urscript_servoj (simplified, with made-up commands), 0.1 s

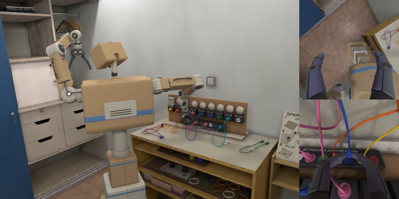R joints 63 98 -97 112 -42 -37 62, 257 -642 79, 28 -43 -86, 83 55 0, 7, tips 0 -13 145, 0 11 146. L joints 161 13 -147 66 79 115 13, 333 197 588, 15 -1 -99, 0 -100 1, 126, tips 0 75 146, 0 -74 147. Torso joints 585. Base. Camera -1449 216 741, 93 -28 -23, -30 -95 -5
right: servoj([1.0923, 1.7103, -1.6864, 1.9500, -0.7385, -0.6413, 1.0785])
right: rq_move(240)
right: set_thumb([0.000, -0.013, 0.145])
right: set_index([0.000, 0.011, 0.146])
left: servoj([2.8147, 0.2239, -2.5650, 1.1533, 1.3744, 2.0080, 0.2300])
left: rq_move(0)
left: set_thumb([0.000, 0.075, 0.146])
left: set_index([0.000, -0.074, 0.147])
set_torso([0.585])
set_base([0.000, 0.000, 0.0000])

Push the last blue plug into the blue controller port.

right: servoj([1.0923, 1.7059, -1.6819, 1.9210, -0.7301, -0.6219, 1.0585])
right: rq_move(255)
right: set_thumb([0.000, -0.001, 0.140])
right: set_index([0.000, -0.007, 0.138])
left: servoj([2.8153, 0.2244, -2.5651, 1.1542, 1.3746, 2.0081, 0.2302])
set_base([0.000, 0.000, 0.0001])
